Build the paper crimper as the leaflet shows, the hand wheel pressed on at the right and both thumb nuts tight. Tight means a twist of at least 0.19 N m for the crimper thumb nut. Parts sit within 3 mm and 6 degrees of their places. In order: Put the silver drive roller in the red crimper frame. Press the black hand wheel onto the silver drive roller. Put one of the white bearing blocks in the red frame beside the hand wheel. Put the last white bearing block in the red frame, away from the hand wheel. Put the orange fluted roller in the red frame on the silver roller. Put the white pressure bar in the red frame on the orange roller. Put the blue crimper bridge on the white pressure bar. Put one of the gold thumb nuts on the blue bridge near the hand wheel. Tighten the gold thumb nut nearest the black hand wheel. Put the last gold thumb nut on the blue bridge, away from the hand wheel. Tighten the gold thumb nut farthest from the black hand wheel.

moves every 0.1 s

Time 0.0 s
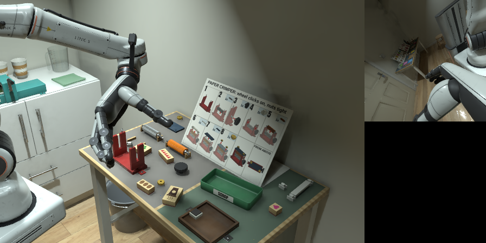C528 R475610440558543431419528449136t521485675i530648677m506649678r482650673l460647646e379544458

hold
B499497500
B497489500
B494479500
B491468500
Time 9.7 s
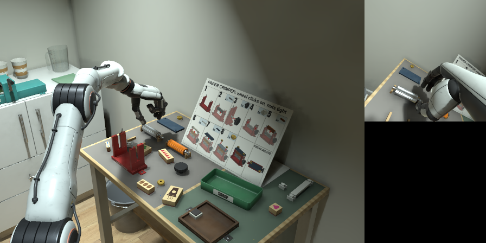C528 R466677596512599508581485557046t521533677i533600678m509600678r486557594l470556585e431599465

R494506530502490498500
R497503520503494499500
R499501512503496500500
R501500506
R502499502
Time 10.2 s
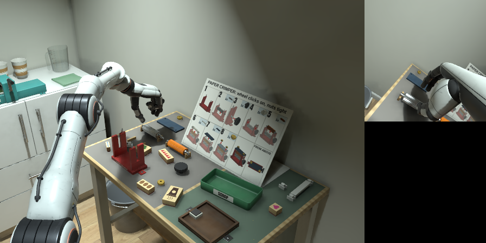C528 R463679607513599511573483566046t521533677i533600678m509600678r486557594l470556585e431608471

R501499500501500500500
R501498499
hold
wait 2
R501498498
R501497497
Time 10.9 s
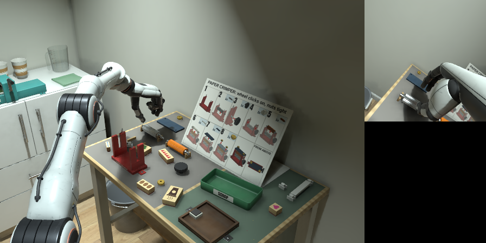C528 R464679607513598511573483566046t521533677i533600678m509600678r486557594l470556585e431608471

hold
hold
hold
R499509502
R497519506500499500500
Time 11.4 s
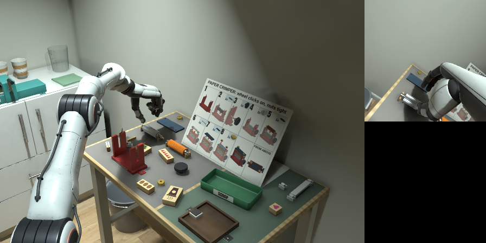C528 R463681608513599511573483566046t521533677i533600678m509600678r486557594l470556585e431609471

R496525507
R497524506501499500500
R498522503
R499521501
R500517500
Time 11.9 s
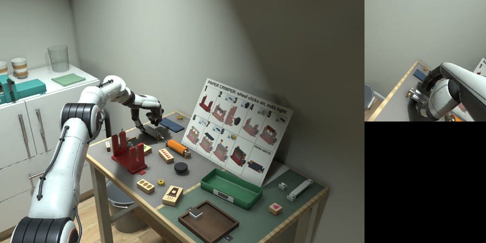C528 R462694611513598512572483567046t521533677i533600678m509600678r486557594l470556585e431617475

R500514499
R500509498
R500505498
hold
hold
Rt500503500i500497500m500497500
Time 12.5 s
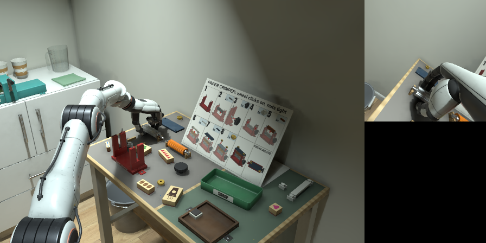C528 R462698610513598512572483567046t521533677i533600678m509600678r486557594l470556585e431619475

Rt500506500i500495500m500495500
Ri500494500m500495500
R501499499t500505500i500494500m500495500
Rt500504500i500494500m500495500
Rt500504500i500494500m500495500
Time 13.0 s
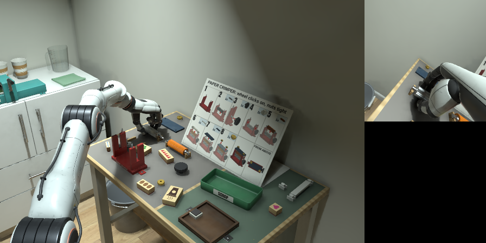C528 R462698610513598512572483567030t522540677i534591678m509592678r486557594l470556585e431619475

Rt500505500i500499500m500495500
Rt499500500m500498500
Rt501513496i499492497m500494497r500501498l500500498
Rt502526492i498485496m500489495r500500496l500500496
Rt504536487i497481494m499484493r500500496l501500496
Rr500500496l501501496
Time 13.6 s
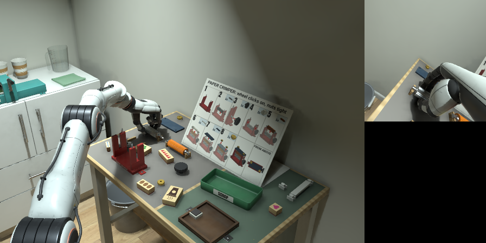C528 R462699610513598512572483567025t522543676i533589678m509589678r486557590l470556581e431619475

Ri497481494m499484493r500500496l501501496
Rr500500496
Rr500501496l500501497
Rr500501496l500501497
hold
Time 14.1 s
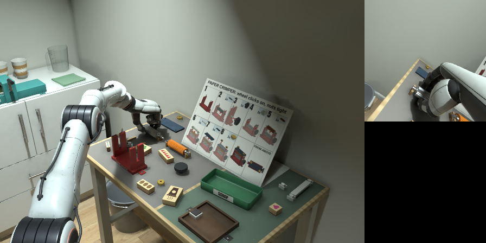C528 R462699610513598512572483567024t521543676i533589678m508589678r487558584l470558576e431619475

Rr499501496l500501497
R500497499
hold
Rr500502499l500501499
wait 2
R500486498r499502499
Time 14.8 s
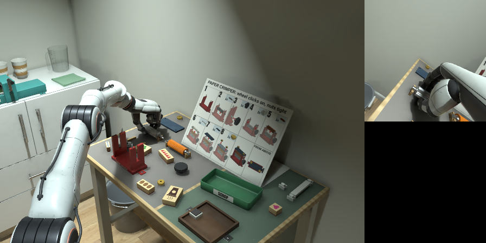C528 R462698611513598512572483567024t521543676i533589678m508589678r486560580l469559573e431619475

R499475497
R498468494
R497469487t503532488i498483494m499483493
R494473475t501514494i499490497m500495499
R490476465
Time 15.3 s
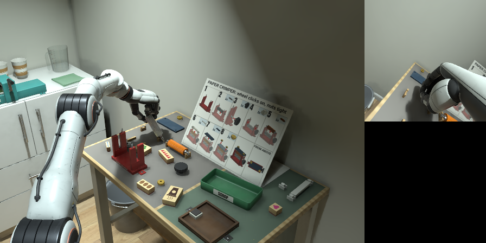C528 R461684605513598513572482567000t523565670i532578675m508575672r485561579l469560572e430605469

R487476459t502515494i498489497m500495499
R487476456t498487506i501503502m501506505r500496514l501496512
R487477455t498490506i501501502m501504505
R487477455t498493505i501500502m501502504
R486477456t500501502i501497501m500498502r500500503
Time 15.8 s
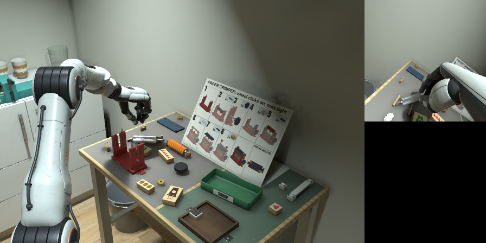C528 R453672583513598514572481567002t521555676i533579678m509578678r485557593l469555584e427581450

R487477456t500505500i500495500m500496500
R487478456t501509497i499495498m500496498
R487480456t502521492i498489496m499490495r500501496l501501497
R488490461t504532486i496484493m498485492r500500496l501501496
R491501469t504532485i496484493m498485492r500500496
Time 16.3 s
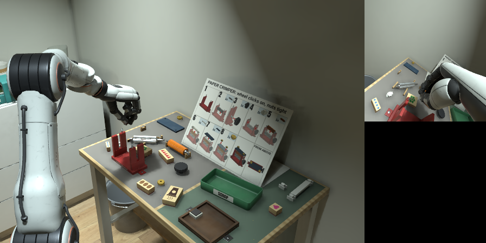C528 R446661560513598514572481567000t521562675i533573677m508573676r486558590l470556582e426567429

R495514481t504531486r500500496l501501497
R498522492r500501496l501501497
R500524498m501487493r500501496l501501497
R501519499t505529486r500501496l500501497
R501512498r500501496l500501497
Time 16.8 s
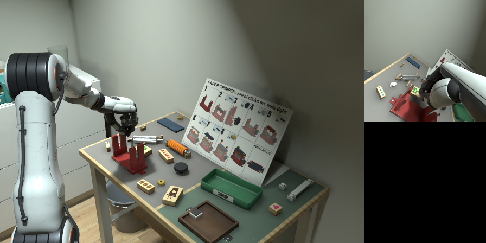C528 R445671555513598512572482567000t521564675i533574677m507572676r486558585l470558577e425567429

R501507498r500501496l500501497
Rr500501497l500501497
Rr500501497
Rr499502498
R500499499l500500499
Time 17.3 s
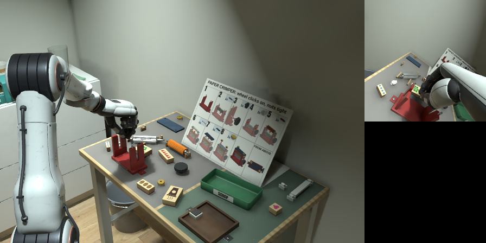C528 R445673555513598512572483567000t521564675i533574677m508572676r486560580l469559573e425568430

R500499500
R504500506500496501500t503517492i498492496m500495496r500500502l501499502
R509502513499491501500t501491500i501512502m501512501r500498508l502497507
R514504521497487502500t500471503i501522501m501522502l501498507
R517505527496483502500t500471503i501518501m501518501r500498510l501498509
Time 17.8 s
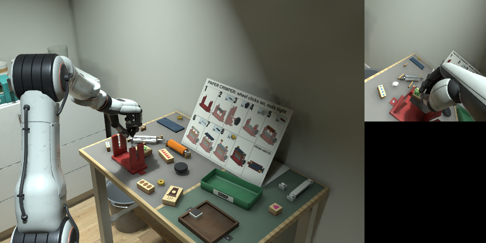C528 R448675561510599510564486575007t522555675i534584679m508583677r486559586l470557578e427569433

R518505529497482502500t499479501i500515499m501516501
R518504528498482502500t500493500r500498504l501499504
R515502524499485502500r500499502
R513501519500488501500t500499500l500500501
R510501516500490501500
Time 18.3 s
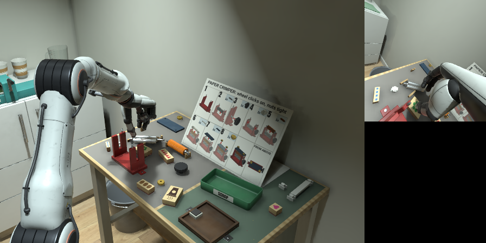C528 R455678574505600506541492591044t521534677i534599678m509599678r486557593l470555584e434576443

R510501515500491501500
R510502515500491501500
R510502514499491501500
R509502515499490502500
R510502515499490502500
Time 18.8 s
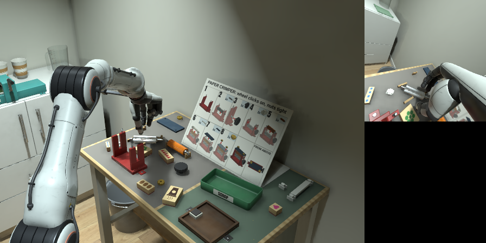C528 R461679583503600503523496597044t521534677i534599678m509599678r486557594l470556585e439583451

R511507517499489501500
R513513520499488501500
R510518516499490502500
R505519507
R501515500
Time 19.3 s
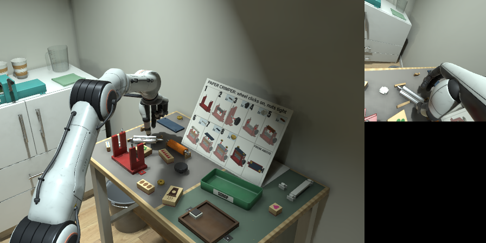C528 R466687591500600500506500600044t521534677i534599678m509599678r486557594l470556585e445595461

R500509498
R500504499501500500500
hold
hold
hold
hold
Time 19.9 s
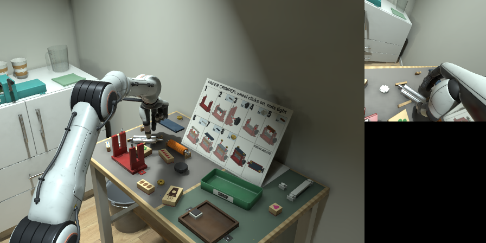C528 R465690591500600501506499600044t521534677i534599678m509599678r486557594l470556585e446595461

hold
R500500498
hold
hold
hold
R500508499
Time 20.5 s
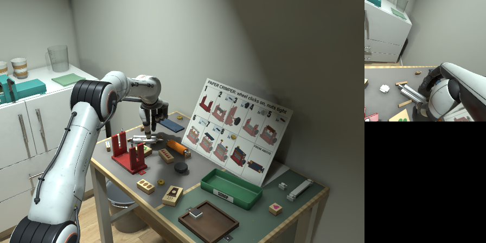C528 R465690591500600501506499600044t521534677i534599678m509599678r486557594l470556585e446595461

R499516500
R499520499
R500515499
R501510499
R501506499
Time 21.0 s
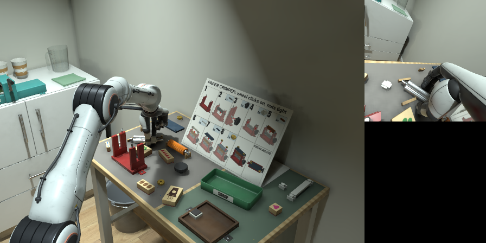C528 R465699592500600500506499600044t521534677i534599678m509599678r486557594l470556585e446598463

hold
hold
R500498499
Rt500503500i500499500m500497500
Rt500505500i500496500m500495500
Rt500505500
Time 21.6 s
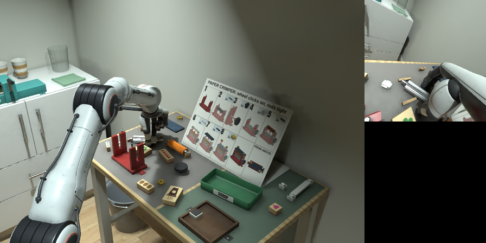C528 R465700592500600501506499600040t522536677i534598678m509596678r486557594l470556585e446599463

Rt500504500i500496500m500495500
Rt500504500i500496500m500495500
Rt500504500m500495500
Rt500499500i500496500m500495500
Ri500496501m499500500
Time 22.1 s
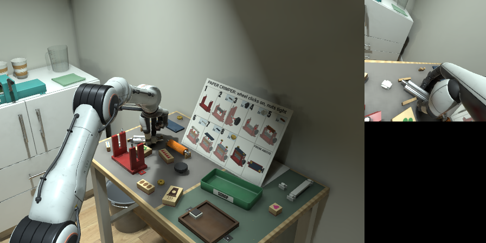C528 R465700592500600501506499600030t522539677i534591678m509590679r486557594l470556585e446599463

hold
Rt500501500i500500499m500498499
Rt501514497i499494498m500492497r500501498l500500498
Rt502527493i498488496m500486495r500500496l501500496
Rt503535487i497483494m499481492r500500496
R500497499r500500496l501501496
R500493499t503534487i498483494m499481492r500500496l501501496
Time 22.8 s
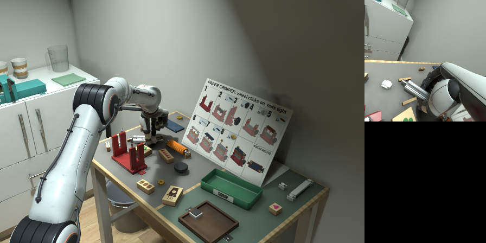C528 R465700592500600501506499600025t522543676i533589677m509589678r486557589l470556581e446599463

R500486499t503534488r500501496
R500479499r500501496l500501497
R501476499500501500500r500501496l500501497
R502479501500505500500
R502484503500509500500r500501497l500501497
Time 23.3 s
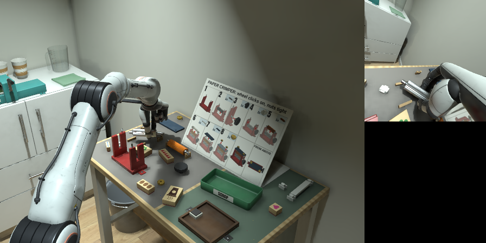C528 R466691592500600501509499600025t522542676i534589677m510589678r486558583l470558575e445596461

R502491505499512500500
R503496506499514500500r499502498l500501498
R503498507500515500500
R502498507501515500500
R502498507500515499500r500502499
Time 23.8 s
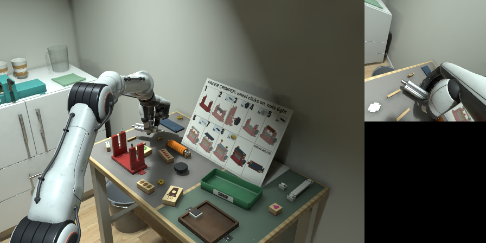C528 R467689596499600501534500594025t522542676i534589677m510589678r486560580l469559573e442598464

R504498507500515499500
R503498507500515499500
R503498506500515499500
R503498507500514499500
R503498507500514499500
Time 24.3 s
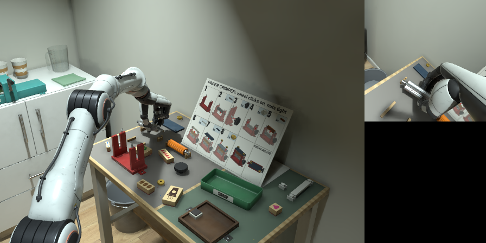C528 R468688600500600500559500581025t522542676i534589677m510589678r486561580l469559573e439606469

R502500506500514500500
R502501505500513500500
R502507503500508499500
R500512501500504499500
R500511499
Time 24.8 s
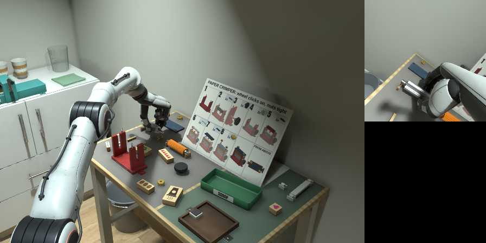C528 R469692603500600500574500568025t522542676i534589677m510589678r486561580l469559573e437616474

R500505499
R501501499
hold
hold
R500498498
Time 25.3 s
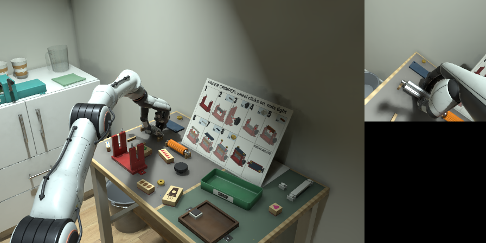C528 R469694603501600500574499568025t522542676i534589677m510589678r486561580l469559573e437617474

hold
hold
R500500499502500501500
R500503498t504534488i497484495m498481492
R500505498502500501500
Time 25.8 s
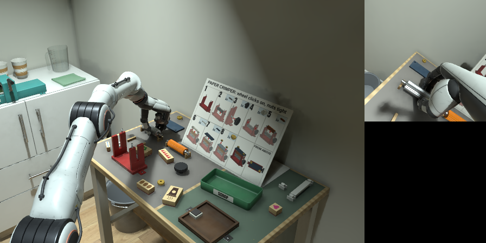C528 R469696603500600502574499568025t522542676i533589678m509589678r486561580l469559573e438616474

R500505499501500501500
R501504499
R501503499
hold
R500499498
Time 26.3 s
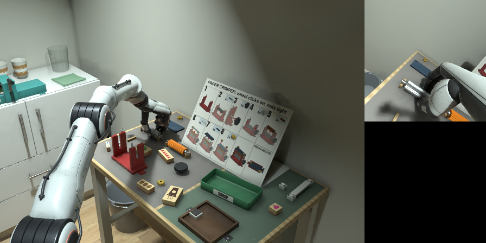C528 R469698603499600502573499568025t522542676i533589678m509588678r486561580l469559573e438616474

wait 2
Rt503526492i499487496m499486494
Rt501509498i500496499m500495498
Rt500499500i500501500m500501500
Rt500499500
R500500499t500499500i499502500m500502500
